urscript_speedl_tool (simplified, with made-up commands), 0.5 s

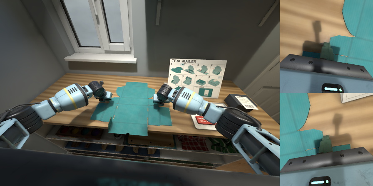R 152 549 476, 5 91 41, 100 -2 -9, 0. L -254 549 509, 3 91 41, 100 1 -9, 0. Base. Head 5 43. Camera 564, 0 68 73, 100 0 0

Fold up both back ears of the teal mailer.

right: speedl(in_tool([0.000, 0.000, 0.000, 0.00, 0.00, 0.00]), a=5)
right: rq_move(255)
left: speedl(in_tool([0.030, 0.013, -0.065, -0.34, 0.00, -0.15]), a=5)
left: rq_move(254)
set_base([0.000, 0.000, 0.000])
set_head([0.00, 0.00])
